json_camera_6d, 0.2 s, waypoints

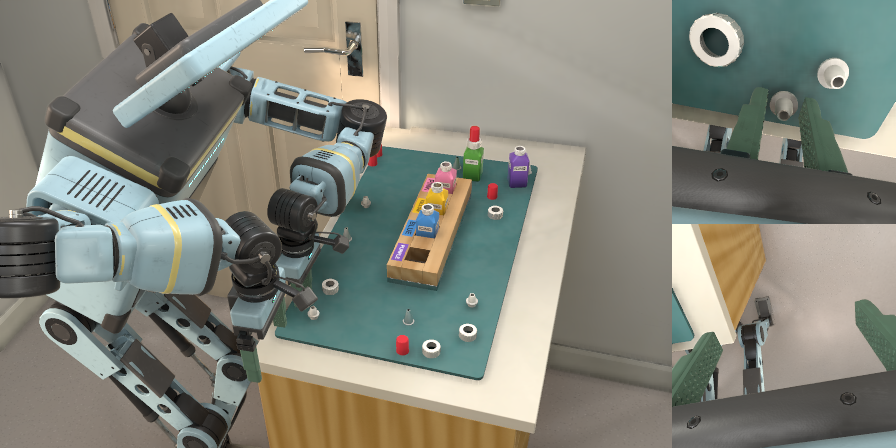R -108 192 1240, 7 80 60, -27 59 -76, 110. L -64 141 1552, 7 79 60, -33 59 -74, 28. Base. Camera 1074, -6 -80 -60
{"right": {"position": [-0.108, 0.192, 1.240], "rotation": [0.961, 0.110, -0.252, -0.267, 0.595, -0.758], "gripper": 0.110}, "left": {"position": [-0.064, 0.141, 1.552], "rotation": [0.940, 0.153, -0.305, -0.335, 0.588, -0.736], "gripper": 0.028}, "base": [0.000, 0.000, 0.000]}

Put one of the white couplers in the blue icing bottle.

{"right": {"position": [-0.108, 0.192, 1.240], "rotation": [0.961, 0.110, -0.252, -0.267, 0.595, -0.758], "gripper": 0.110}, "left": {"position": [-0.064, 0.141, 1.552], "rotation": [0.940, 0.152, -0.305, -0.334, 0.588, -0.736], "gripper": 0.014}, "base": [0.000, 0.000, 0.000]}
